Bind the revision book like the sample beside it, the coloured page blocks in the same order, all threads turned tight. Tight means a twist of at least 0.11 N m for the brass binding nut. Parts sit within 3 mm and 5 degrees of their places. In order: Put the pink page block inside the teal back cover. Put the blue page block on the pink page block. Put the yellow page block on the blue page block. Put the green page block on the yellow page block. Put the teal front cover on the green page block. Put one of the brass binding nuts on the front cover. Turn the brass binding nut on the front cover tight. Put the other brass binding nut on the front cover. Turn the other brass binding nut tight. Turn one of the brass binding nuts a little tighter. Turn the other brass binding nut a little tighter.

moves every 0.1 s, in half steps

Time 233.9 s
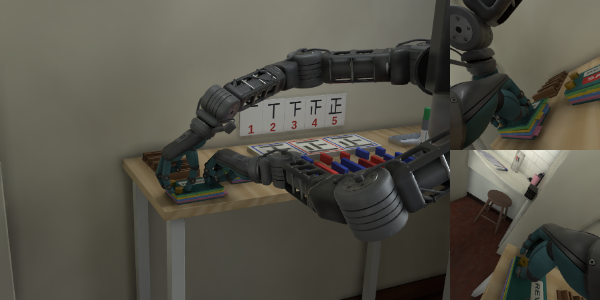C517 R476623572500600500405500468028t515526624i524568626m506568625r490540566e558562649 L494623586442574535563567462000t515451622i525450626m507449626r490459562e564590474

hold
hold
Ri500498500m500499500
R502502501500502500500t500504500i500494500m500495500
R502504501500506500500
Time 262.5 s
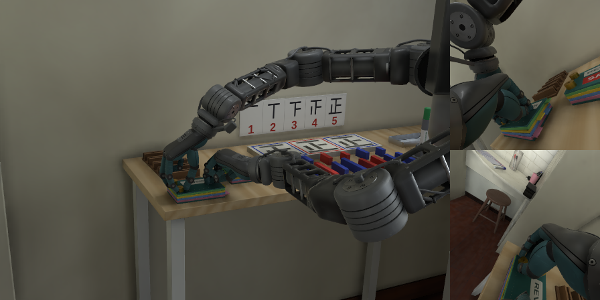C517 R477624574500600500403500476011t515535623i523559624m506561625r490540563e558561650 L494623586442574535563567462000t515451622i525450626m507449626r490459562e564590474

R500502500500586500500t501513495i499495498m500491496r500500497e480496450
R502502501500590500500t502514495m500489495r500500497
R502502501501590498500t504516494m500488495r500500497
R502504501501590498500t506517494i499494498r500501497
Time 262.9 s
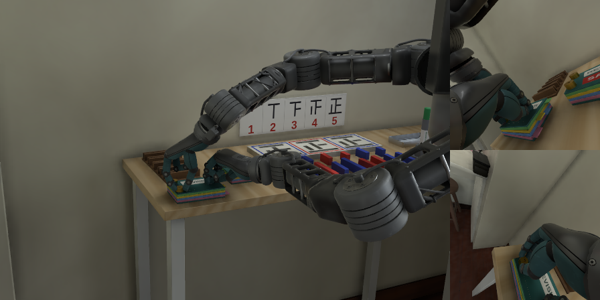C517 R476623574500600500408500540010t511535623i523558624m507562625r490540559e554562637 L494623586442574535563567462000t515451622i525450626m507449626r490459562e564590474

R504504501501590498500t509520493i499493498m499486494e486508412
R504504499501582498500r500501498
R506504500500552500500t508521492i498491497m499485493r500501499
R506504500500520500500t508520493m499485494
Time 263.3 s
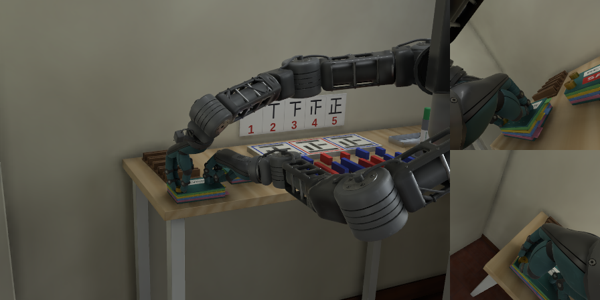C517 R476623574499600500443500582010t512536623i524559624m507562625r490542557e552564621 L494623586442574535563567462000t515451622i525450626m507449626r490459562e564590474

Rt508518494i498492497m499486494r500501499
Rt508516494m499488495
Rt506512496i498495498m499491496
R504502499499494497500t501504499i499498500m500497499
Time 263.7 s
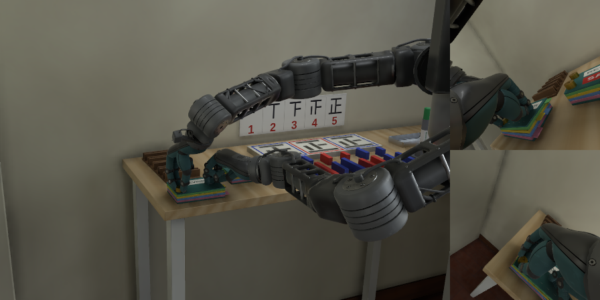C517 R476623574499600500444499583010t513535623i525559624m507561625r490543556e552564620 L494623586442574535563567462000t515451622i525450626m507449626r490459562e564590474

R504502499499490497500t499499500i500501500m500501500r500499501
R504502499500490500500t499497500i500503500m500503500
R504502499500490500500t500495500i500504500m500505500
R502500501500488500500t501493500i500507500m500506500r500499504
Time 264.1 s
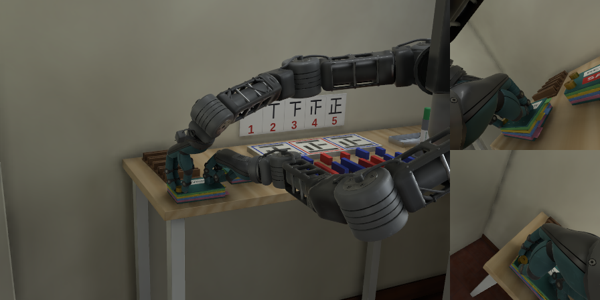C517 R476623574500600500439500579017t512532623i525563625m506564625r490542557e552563622 L494623586442574535563567462000t515451622i525450626m507449626r490459562e564590474

R502500501500484500500t502494501i499507500m500506500r500499505
R502500501500458500500i499504500m500503500r500499506e502488545
R500500500500430500500i499500501m500499500r500499505
R501500503500412500500r500500504
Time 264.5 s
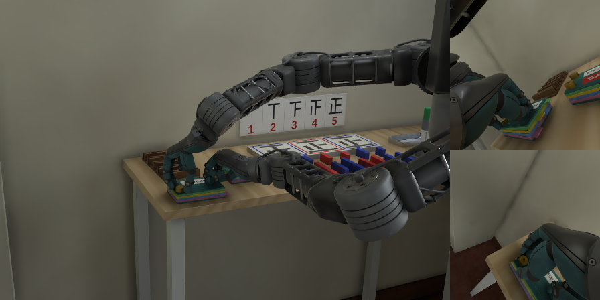C517 R476623574500600501418500557028t514526624i524569625m507569625r490540563e553562631 L494623586442574535563567462000t515451622i525450626m507449626r490459562e564590474

R502500501500406500500t501500500i500499500e521492586
R503498499497404501500
R503498499497406501500r500500501
R502500501499412502500e518496548
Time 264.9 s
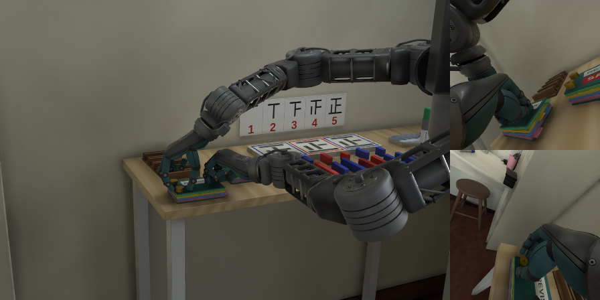C517 R477623574500600500400500491027t515526624i524568625m507568625r490540566e558561648 L494623586442574535563567462000t515451622i525450626m507449627r490459562e564590474

R500502500499418502500e513488531
R498500499497440501500
R498500499497472501500
hold
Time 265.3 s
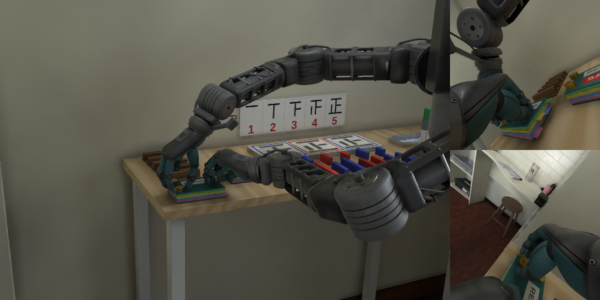C517 R476623574499600500413499450027t515526624i524568625m507568625r490540566e559560652 L494623586442574535563567462000t515451622i525450626m507449627r490459562e564590474

hold
hold
R504502499501502498500t500505500i500495500m500495500
R504502499501506498500
R504502499500508500500t500505500i500495500m500495500
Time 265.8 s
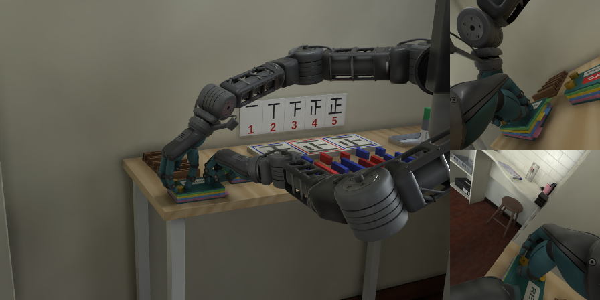C517 R477624574500600500413500451020t515529624i524564625m507564625r490540566e559560652 L494623586442574535563567462000t515451622i525450626m507449627r490459562e564590474

R503502499500508500500t500504500i500495500m500496500
R502502501500506500500t500502499i500499499m500498499
R503502499500506500500t501509497i499496499m499495498r500500498
R503502499500506500500t502517494i499494497m499492496r500500497
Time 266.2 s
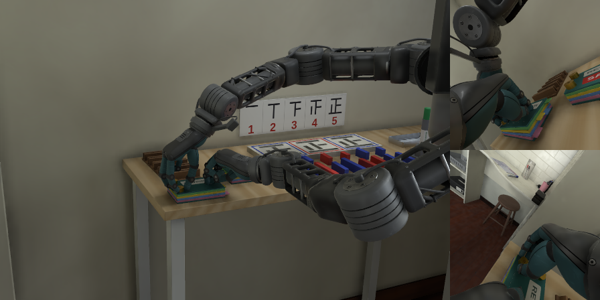C517 R477624574500600500410500456014t515533624i524560625m506562625r490540566e559560652 L494623586442574535563567462000t515451622i525450626m507449627r490459562e564590474

R503502499500512500500t502519493i498492497m499490495r500500497
R502502501501540498500t501514495i499495498m500491496r500500497e495512488
R502502501501572498500r500500497
R503502499501588498500t501512496r500500497
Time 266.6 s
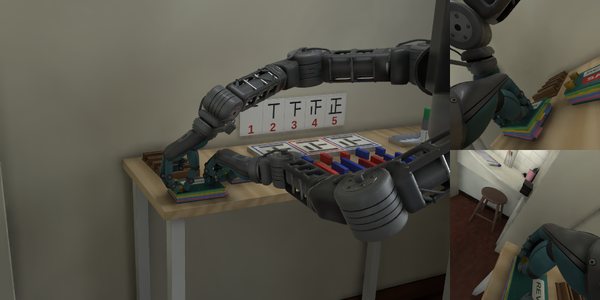C517 R477624574500600500401500484010t514535623i523558624m506563625r490540561e558562649 L494623586442574535563567462000t515451622i525450626m507449627r490459562e564590474

R502502501501590498500t502515495i499495499m499488495r500500497
R503504503501590498500t504517494i499494498m499485494r500501497
R505504504501590498500t506519493i499494498m499483493r500501497e482506425
R506504502501590498500
